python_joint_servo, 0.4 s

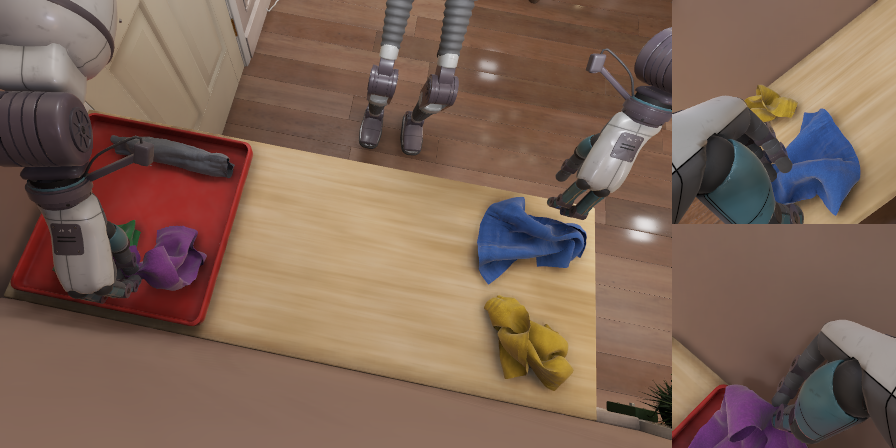R joints 128 56 -104 71 88 -47 10, 928 -495 175, 3 -4 -100, 99 12 2, 0, tips 21 52 153, 29 69 154, 3 61 154. L joints 141 64 -124 129 53 -55 68, 645 234 118, 0 1 -100, -99 17 0, 38, tips 21 -29 153, 30 -87 154, 6 -87 155. Torso joints 400. Base. Camera 980 -177 765, -29 -1 -96, -14 99 3
right.servo_j([2.237, 0.978, -1.820, 1.232, 1.536, -0.820, 0.172])
right.gripper.move(0.000)
right.move_thumb(0.021, 0.052, 0.153)
right.move_index(0.029, 0.069, 0.154)
right.move_middle(0.003, 0.061, 0.154)
left.servo_j([2.469, 1.122, -2.157, 2.247, 0.921, -0.952, 1.191])
left.gripper.move(0.038)
left.move_thumb(0.021, -0.029, 0.153)
left.move_index(0.030, -0.087, 0.154)
left.move_middle(0.006, -0.087, 0.155)
torso.move(0.400)
base.move(0.000, 0.000, 0.000)

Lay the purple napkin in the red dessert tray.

right.servo_j([2.213, 0.978, -1.862, 1.259, 1.380, -0.689, 0.380])
right.move_thumb(0.026, 0.086, 0.137)
right.move_index(0.029, 0.048, 0.144)
right.move_middle(0.007, 0.050, 0.148)
left.move_index(0.030, -0.087, 0.155)
